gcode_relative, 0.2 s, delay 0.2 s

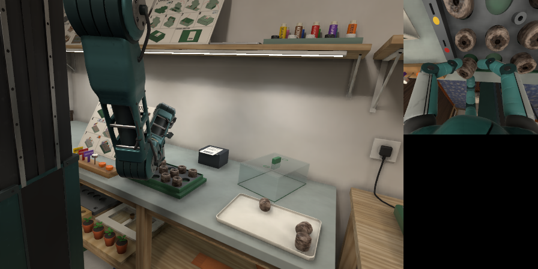R -6 448 71, -21 0 -98, 47 -88 -10, 35, tips 0 -28 152, 20 12 151, -23 13 152. Base. Camera 289 -395 421, -9 97 -24, 99 12 7

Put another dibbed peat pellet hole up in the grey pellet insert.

G91 G1 X-0.1 Y-0.7 Z-10.1 A0.0 B-0.5 C0.2 S20.6
